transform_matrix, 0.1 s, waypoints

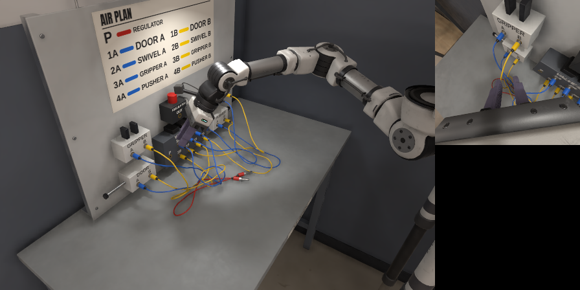R 811 237 1061, 36 42 -83, 76 -65 0, 24. Base. Camera 288 804 1576, 47 -67 -57, -82 -57 0
matrix: 0.545 0.757 0.361 0.811 0.632 -0.654 0.417 0.237 0.552 0.001 -0.834 1.061; gripper: 0.024
base: 0.000 0.000 0.000

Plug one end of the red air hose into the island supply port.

matrix: 0.131 0.988 0.082 0.778 0.820 -0.154 0.552 0.204 0.558 -0.006 -0.830 1.053
base: 0.000 0.000 -0.001
